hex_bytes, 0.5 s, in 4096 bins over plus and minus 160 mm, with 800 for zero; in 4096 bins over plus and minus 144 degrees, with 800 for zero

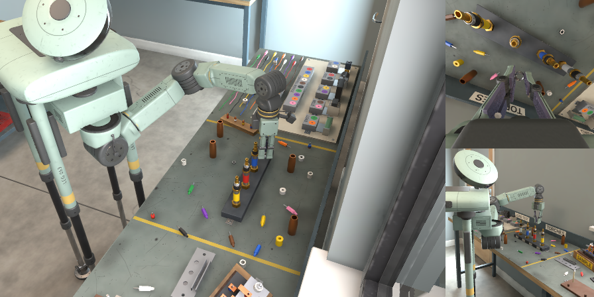R 135 831 978, 0 100 0, -7 0 100, 17. Base. Camera 1854, 0 64 77, 100 0 0

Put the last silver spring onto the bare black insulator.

8E7B31665800800800E77800800800
